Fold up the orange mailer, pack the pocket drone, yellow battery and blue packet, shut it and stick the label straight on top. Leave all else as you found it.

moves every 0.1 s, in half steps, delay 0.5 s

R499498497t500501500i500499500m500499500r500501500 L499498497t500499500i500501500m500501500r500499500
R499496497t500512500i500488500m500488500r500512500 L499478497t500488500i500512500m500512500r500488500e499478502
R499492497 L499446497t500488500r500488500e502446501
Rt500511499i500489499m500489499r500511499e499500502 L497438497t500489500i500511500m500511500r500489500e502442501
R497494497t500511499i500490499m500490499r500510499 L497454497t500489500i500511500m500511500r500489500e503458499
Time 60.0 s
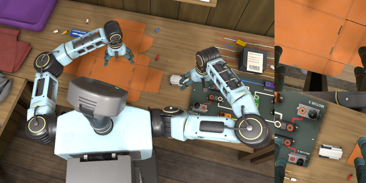C566 R555748367500600500400500495112t519434631i519566631m481566631r481434631e577681294 L466758406500600500600500504112t519566631i519434631m481434631r481566631e398719376

Rt500512500i500489500m500489500r500511500 Lt500489500i500511500m500511500r500489500
R498496499t500513500i500488500m500488500r500512500 Lt500489500i500511500m500511500r500489500
Rt500513500i500488500m500488500r500512500 L498496499t500489500i500511500m500511500r500489500
Rt500512500i500488500m500488500r500512500 Lt500489500i500511500m500511500r500489500
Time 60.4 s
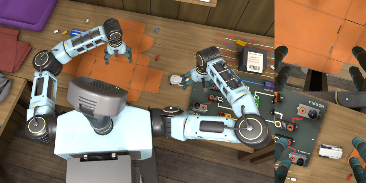C566 R555747367500600500400500496092t519446631i519554631m481554631r481446631e577680294 L466751406500600500600500504092t519554631i519445631m481445631r481555631e398713376

Rt500512500i500488500m500488500r500512500 Lt500489500i500511500m500511500r500489500
Rt500512500i500488500m500488500r500512500 Lt500488500i500512500m500512500r500488500
R497498497t500511500i500488500m500488500r500512500 L497498497t500488500i500512500m500512500r500488500
R495498496t500505500i500489500m500489500r500511500 Lt500494499i500513499m500513499r500487499
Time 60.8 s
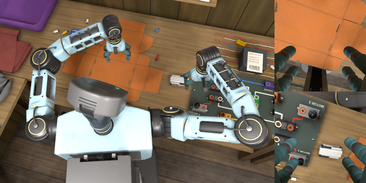C566 R555747367500600500400500496067t519460631i519543631m481543631r481457631e577681294 L466749406500600500600500505069t519542631i519456631m481456631r481544631e398711376

Rt500503500i500495500m500495500r500505500 Lt500495499i500506499m500506499r500494499
R497498497 Lt500499500
Rt500507499i500492498m500492498r500508498 Lt500493498i500509497m500509497r500491497
R499498497t500501500i500498500m500498500r500502500 Lt500499500i500501500m500501500r500499500
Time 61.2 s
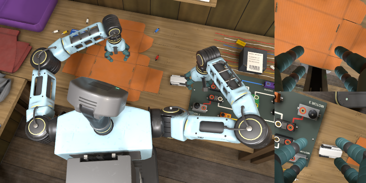C566 R555747367500600500400500496038t519475631i519529631m481529631r481471631e577681294 L466749406500600500600500505042t519527632i519469632m481469632r481531632e398710376

Rt500499500 Lt500492498i500512497m500512497r500488497
Lt500500501i500500501m500500501r500500501 B500501499
Lt500493498i500510497m500510497r500490497 B499508493
Lt500504501i500495502m500495502r500505502 B497521481
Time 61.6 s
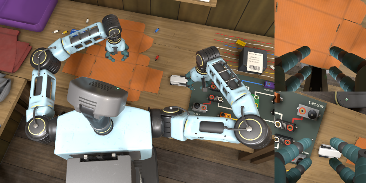C566 R555747367500600500400500496024t519481631i519521631m481521631r481479631e577681294 L466749406500600500600500504025t519520631i519479630m481479630r481521630e398710376

L493498495 B495536468
B494547459
B493555452
B493559448
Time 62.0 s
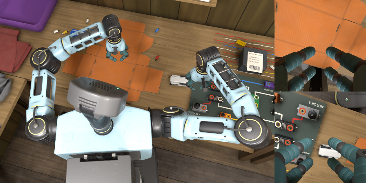C566 R555747366499600500400499496023t519480631i519520631m481520631r481480631e576681293 L466749406500600500600500504014t519516630i519485629m481485629r481515629e397710376

B493560448
B493556451
B494548457
B495537466
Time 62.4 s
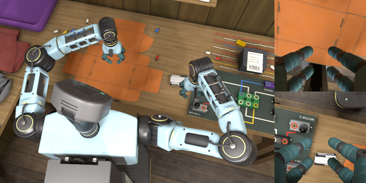C566 R545747354500600500400500506024t519480631i519520631m481520631r481480631e563681282 L461749402500600500600500494022t519519631i519481631m481481631r481519631e390710379

B497525478
B498511490
hold
hold
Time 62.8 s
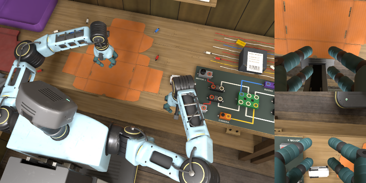C566 R528747337500600500402500521024t519480631i519520631m481520631r481480631e534681263 L452749397500600500598500479023t519520631i519480631m481480631r481520631e380710386

hold
hold
hold
hold
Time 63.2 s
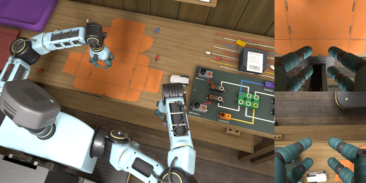C566 R521747332500600500404500527024t519480631i519520631m481520631r481480631e520681256 L449749397500600500596500473023t519520631i519480631m481480631r481520631e375710389

hold
hold
hold
R502502505505504498500
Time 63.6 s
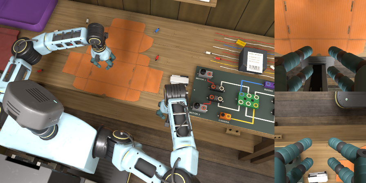C566 R522747332500600500404500527024t519480631i519520631m481520631r481480631e521681256 L450749396500600500596500473023t519520631i519480631m481480631r481520631e375710389

R511508517511510494500e506508500
R521516534521518491500e511516500
R531522553532526489500e516524498
R539524571546532488500e519532496
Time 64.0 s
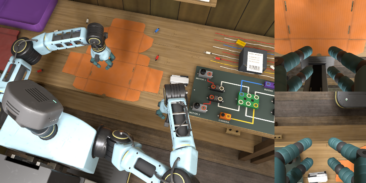C566 R523747332500600500404500527024t519480631i519520631m481520631r481480631e521681256 L450749396500600500596500473023t519520631i519480631m481480631r481520631e375710389

R540524590558538488500e521538495
R536518608572538491500e523544496
R521506624584536500500e526552499
R497490636593524508500e528556504
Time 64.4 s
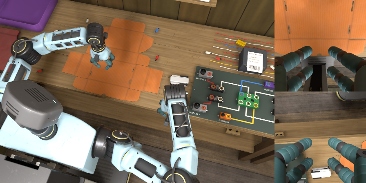C566 R526750337504599509406501535024t519480631i519520631m481520631r481480631e522683256 L450749396500600500596500473023t519520631i519480631m481480631r481520631e375710389

R470468640599506515500e529560509
R438442639601482515500e530560516
R404418626600454506500e531560520
R374402606595428492500e532556529
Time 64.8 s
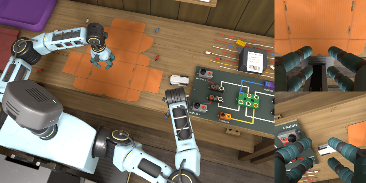C566 R533753354514590542416489552024t519480631i519520631m481520631r481480631e526690256 L450749396500600500596500473023t519520631i519480631m481480631r481520631e375710389

R348398577591406469500e532556540
R333408543587392441500e531552546
R329428511586386415500e531550553
R332462480585384396500e528546560
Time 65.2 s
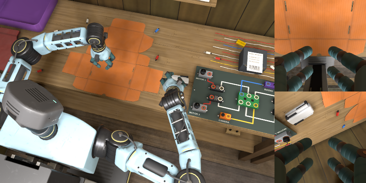C566 R528747376509560579417460540024t519480631i519520631m481520631r481480631e530697257 L450749396500600500596500473023t519520631i519480631m481480631r481520631e375710389

R345504457582386386500e528544566
R368546443576388381500
R399584433568392380500
R435612434558396383500
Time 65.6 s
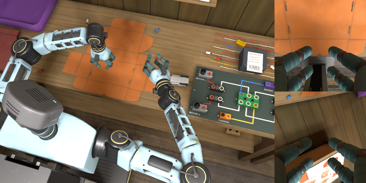C566 R504730389469517594407474474024t519480631i519520631m481520631r481480631e535706263 L450749396500600500596500473023t519520631i519480631m481480631r481520631e375710389

R474628441548402386500
R509632454540410391500
R536624467531420396500e507518560
R557608479524432404500e504512557
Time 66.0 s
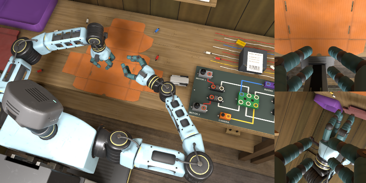C566 R478731383425515564449548429024t519480631i519520631m481520631r481480631e539713273 L450749396500600500596500473023t519520631i519480631m481480631r481520631e375710389

R568590490516442414500e502508550
R572570498512452425500e501508543
R568552502507462436500e500504539
R556536504505472448500
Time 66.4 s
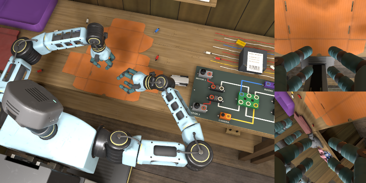C566 R474752373421553529529575441024t519480631i519520631m481520631r481480631e541718283 L450749396500600500596500473023t519520631i519480631m481480631r481520631e375710389

R542522503504480463500
R525510501502488477500
R511504500
hold
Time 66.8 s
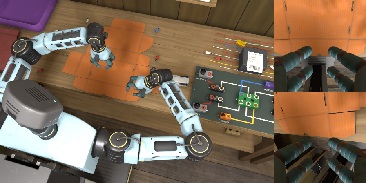C566 R485768371446583513576555465024t519480631i519520631m481520631r481480631e542720291 L450749396500600500596500473023t519520631i519480631m481480631r481520631e375710389

hold
hold
L458518499497500490500
L416538500496500483500
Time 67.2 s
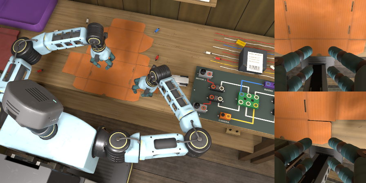C566 R493772371463592510589539475024t519480631i519520631m481520631r481480631e542720295 L450749396500600500596500473023t519520631i519480631m481480631r481520631e375710389

L382554502494500476500
L371560502492500476500
L370562499492500476500
L372564498492500476500
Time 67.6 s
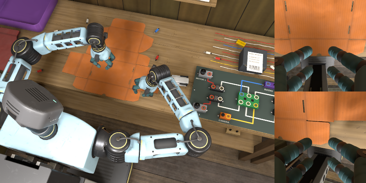C566 R493772371463593510589538476024t519480631i519520631m481520631r481480631e542720295 L449749396501600500596499473023t519520631i519480631m481480631r481520631e374711390

L372566498492500476500
L374566499492500476500
L374570499492500476500
L382566500494500476500
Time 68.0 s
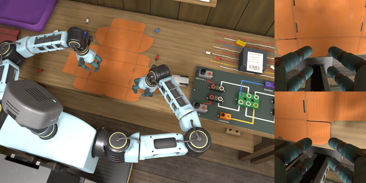C566 R492772371463593510589538476024t519480631i519520631m481520631r481480631e542720295 L432757397513599497596486474023t519520631i519480631m481480631r481520631e354718391

L417548498496500483500
L456526498
hold
L496502499
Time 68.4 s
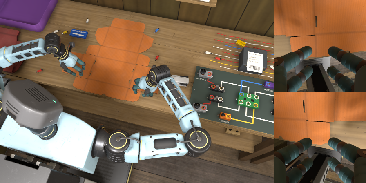C566 R493772371463593510589538476024t519480631i519520631m481520631r481480631e542720295 L412768397528596493592471475023t519520631i519480631m481480631r481520631e327726382

hold
hold
R491526501 L506524496
R484556502 L513548494
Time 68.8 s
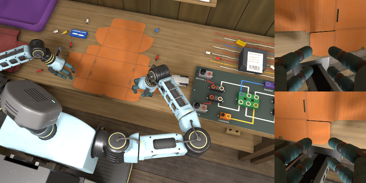C566 R492772371464593510589538476024t519480631i519520631m481520631r481480631e542720295 L399776397537593490589462476023t519520631i519480631m481480631r481520631e310727369

R479580505 L517566494499500502500
R479584505501502498500 L516568493
R484570502 L511556494
R489554500 L506542496
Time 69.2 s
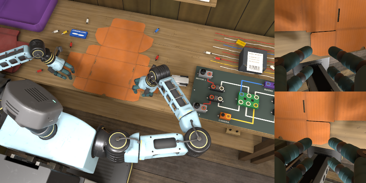C566 R493772371464593510589538476024t519480631i519520631m481520631r481480631e542720295 L399776397536593490589462476023t519520631i519480631m481480631r481520631e310727369

R494538498 L503528497
R496526499500500500500 L501518498
L499510497
hold
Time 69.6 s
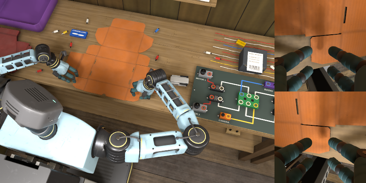C566 R489785373464593510589537475024t519480631i519520631m481520631r481480631e541723298 L402786396536593490590463476023t519520631i519480631m481480631r481520631e312731370

hold
R498504499
Li500498500
Lm500498501
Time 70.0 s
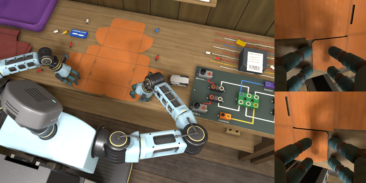C566 R489791373464593510589537475023t519480631i519519631m481519631r481480631e541725299 L402791396536593490590463476023t519520631i519481631m481481631r481520631e313733370

R496502499i500502501m500502501 L501502498i500497501
R496498500 L503498499m500497501
R493496502i500503501 L505496498
R491498501m500502501 L508498497i500497501m500497501
R489498502m500502501 L510498497
R487500501 L510500495
R487498501 L513498494
R489494502m500501500 L513494494m500499500
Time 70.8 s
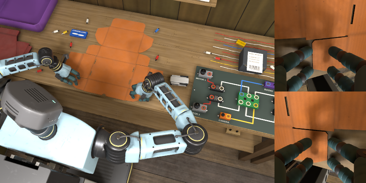C566 R488791373464593510590537475023t519480631i519519631m481519631r481480631e541726300 L403791396535593490590463476023t519520631i519481631m481481631r481520631e313733371

R489488502 L510488495499500497500
R491480501502500505500i500499500 L506480496498500495500i500502500m500501499
R494470500504500512500m500498499 L503472497496500488500m500503499
R494462498507500522500i500496499m500496499 L501462496494500476500i500505499
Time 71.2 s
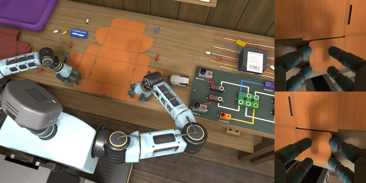C566 R487791373464593510589537475025t519480631i519521631m481521632r481480631e541726300 L404791396535593490590463476025t519520631i519479631m481479631r481520631e314733371

R494458500509500531500i500495499m500495499 L506458496491500467500i500506499m500505499
R489456500509500538500i500494499m500493499 L508456495491500462500i500507499m500507499
R486458503511500538500i500492498m500492498 L512458496491500462500i500508498m500508499
R483462504511500538500i500491498m500491498 L517462496491500462500i500510498m500509498
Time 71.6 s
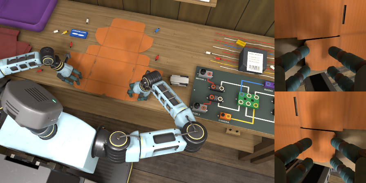C566 R486789374463592510589538475028t519480631i519524632m481524632r481480631e541726301 L405789395537592489589462476028t519520631i519475632m481476632r481520631e315733372

R479470505509500531500i500490498m500490498 L519470495493500469500i500510497m500509498
R476478506i500491498m500490498 L522478493i500510498m500509498
R493490502502500507500i500494499 L505490498498502493500
R524506492498500493500 L474506505500502504500m500502500
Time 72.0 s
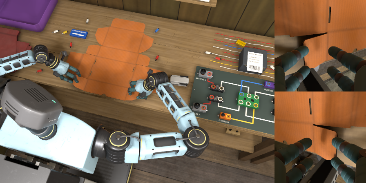C566 R485782374449585514582553477029t519480631i519525632m481526632r481480631e541724296 L406782395551585486582447478029t519520631i519474632m481475632r481520631e310731368

R545526483496500483500i500500501m500500501 L451526509503500514500i500500501m500497501e487484489
R545548477495500479500i500504501m500504501 L449548504505500521500i500496501m500495501
R532562478495500479500i500505501m500505501 L462560498507500522500i500495501m500495501
R515564482496500483500 L478564491505500519500
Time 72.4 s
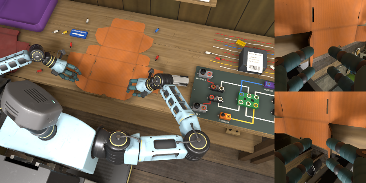C566 R482777374437576517573565480020t519480631i519516630m481516630r481480631e542723293 L409777394563576483573435480020t519520631i519484630m481485630r481520631e308731366

R502550490m500503501 L493552491i500497501
R489530496 L506530490500500504500
R478512500501500503500 L519512490500500496500
R467500507503500510500 L530502490497500490500
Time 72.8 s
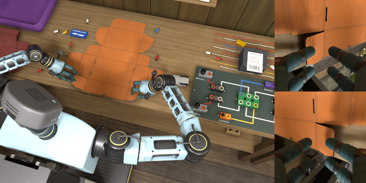C566 R488782372443581516578559478020t519480631i519516630m481516630r481480631e542723291 L402782395557581484578441479020t519520631i519484630m481482630r481520631e306729364

R465496508504500512500 L532498489497500486500
R470494506504500512500 L527494491497500486500
R481494504503500510500 L517494494498500489500
R489496500502500507500
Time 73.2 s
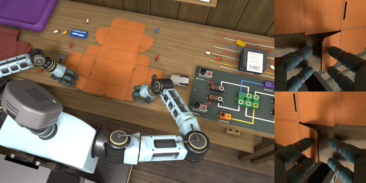C566 R489790371448584514581554477023t519480631i519519631m481520631r481480631e541725292 L401790394552584485581446478023t519520631i519480631m481480631r481520631e307731364

hold
hold
hold
hold
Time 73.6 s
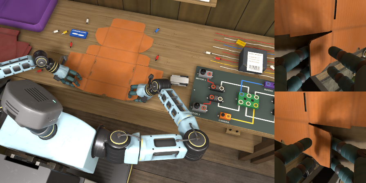C566 R484789372443580516578559478023t519480631i519519631m481520631r481480631e541726294 L406789393558580484577440479023t519520631i519480631m481480631r481520631e308733365

hold
L501500498
R501500498
L501500496
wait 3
Rt500505500i500496500m500495500r500505500 Lt500496501i500506500m500504501r500495500
hold
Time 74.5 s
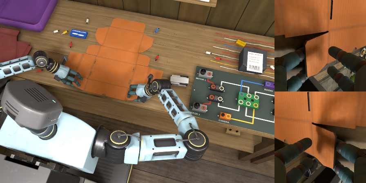C566 R483789372441579516576561479023t519480631i519520631m481520631r481480631e541726294 L407789393559579484576439479023t519520631i519480631m481480631r481520631e308733365

Rt500505500i500496500m500495500r500505500 Lt500495500i500506500m500504500r500495500
Rt500505500i500496500m500495500r500505500 Lt500494500i500506500m500506500r500495500
Rt500505500i500496500m500494500r500505500 Lt500494500i500506500m500506500r500495500
Rt500505500i500496500m500494500r500505500 Lt500494500i500506500m500505500r500495500
Rt500505500i500496500m500494500r500505500 Lt500494500i500507500m500506500r500495500
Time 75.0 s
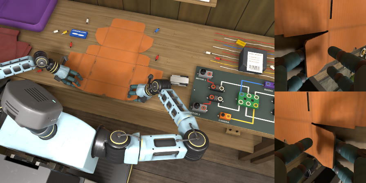C566 R483789372441579516576561479019t519482631i519518631m481518631r481482631e541726294 L407789392559579484576439479019t519518631i519482632m481482631r481518631e308733365

Rt500505500i500496500m500494500r500505500 Lt500494500i500507499m500506500r500495500
Rt500505500i500496500m500499499r500505500 Lt500499500i500501499m500506500r500495500
Rt500499500i500498500m500499499r500503500 Lt500494497i500510496m500508497r500493497
Rt500509495i500486494m500483492r500514493 Lt500484491i500525486m500522487r500479488
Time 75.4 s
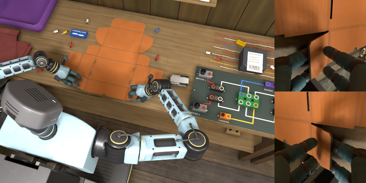C566 R483789372441579516576561479009t519489631i519513631m481512631r481488631e541726294 L407789392559579484576439479006t519511632i519488632m481488631r481512631e308733365

Rt500518489i500473484m500469482r500527483 Lt500476485i500536475m500533476r500468477
R501498498t500525484i500465474m500462472r500535472 Lt500475484i500537472m500535473r500465474
Rt500523485i500467475m500464473r500534473 Lr500466475
Rt500522486i500467476r500534474 Lr500467475
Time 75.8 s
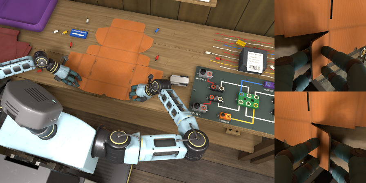C566 R483789372441579516576561479002t519493632i519511631m481510632r481492632e541726294 L407789392559579484576439479002t519508632i519490632m481491632r481508632e308733365

Rm500464473r500533475
hold
hold
R501498498497502501500 L496498499497496501500
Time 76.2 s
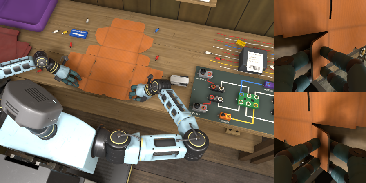C566 R482789372441579516576562479000t519495630i519508630m481507631r481494630e541726294 L408789392559579483576438479000t519506630i519493632m481493631r481506630e308733365

R497498497497506503500 L495496496494494500500
R493496497493512506500 L489494496490488498500
R487494495491516507500 L483492494487484499500
R483492494488520510500 L479490494484480498500
R481490493485522511500 L476490495480478497500m500535473r500469477
R481488495482526514500i500469477r500531477 L477488498476474495500
R482488497478530517500 L477488500474472496500i500534474r500470478
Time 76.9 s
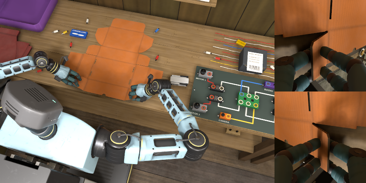C566 R482789372440578516575562477000t519495629i519508630m481507631r481494630e541726294 L408789392560578483576438482000t519506630i519493631m481493631r481506630e308733365

R485488501475534520500 L480486503470468495500
R490486505472536523500i500470478r500528480 L483486506465464495500r500473480
R496486511468540526500m500461472r500526482 L489486513460460493500i500533475m500538472r500474482
R500486517463544529500m500460471r500524483 L495486519453456495500r500476484
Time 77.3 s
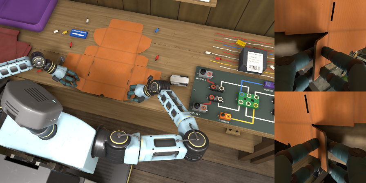C566 R480788372437576517569565467000t518493630i519506630m481508631r481495629e541726293 L405788391563576482576436493000t518507631i519494631m481492631r481505629e306732363

R505490521452552529500r500522485e500496511 L497490525442448499500m500539471r500478486
R508494523440560528500r500520487e499498513 L499494525431440506500r500480488
R513500522423570526500m500458469r500518489e499498513 L499500525421428515500r500483490
R514504520411580526500e499498513 L500504523412420524500
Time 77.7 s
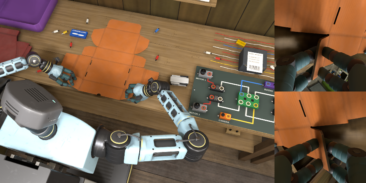C566 R477786372431571517555566449000t518492630i519506630m481511632r481499628e541726293 L402786392568571480574434516000t518508631i519495631m481490632r481502628e303730360

R511506515400586526500t502525485i500470477r500517491 L499506519401414528500
R510506512394590524500 L499506515396412531500i500534474m500542469r500484491
R506504511390590524500i500469475r500516491 L499504513393410532500t502474484i500534473m500543467
R504502512391588522500 L503500510393412532500i499535472r499482490
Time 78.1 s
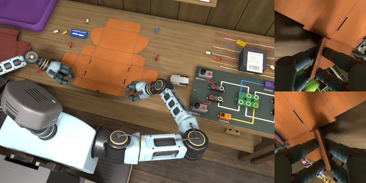C566 R477784375425563519528557423000t517492630i519506630m481513633r481502625e541727295 L401783395574563477564444553000t517508631i519495631m481487632r481498626e304730360

R501500513393586523500t501523486i500468474m500457467r499516492 L506496513393414532500i499536471r499479487
R502498518395584522500m500458468 L507498516396416531500t501476486m499539470r499478486
R502502522400580520500 L507504520403422529500
R503506525407574520500 L507510522410428528500m500538473r500472479e516496521
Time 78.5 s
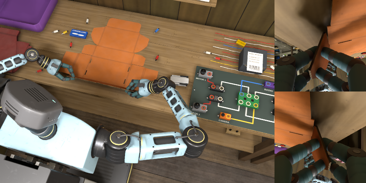C566 R479784378423560520481508402000t518493630i519507631m481512632r481502626e541727297 L402784399576561478533492594000t517507630i519494632m481488632r481500627e305731361

R504514527416566519500r499514493 L506516524418434524500
R504518529424560518500m500454466r499512494 L506522524426440521500t501477486m500541470r500476480
R504524527437552514500i500468476m500454468r500522481 L507526522438448517500
R502526522448544512500 L505528519450456513500m500546468r500482485
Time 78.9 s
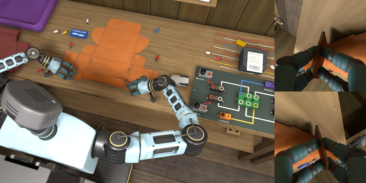C566 R479784381423560521443450435000t518494630i519507631m481512632r481501626e541726299 L403783401577561479483550585000t518506630i519494632m481490632r481502628e306730363

R501524515467532509500 L502526511469470509500
Ri500468477m500450466r500517484 Lt502481490r500486488
R499516504493514502500 L500518500495488502500
R499516504498508499500 L501516498500492500500
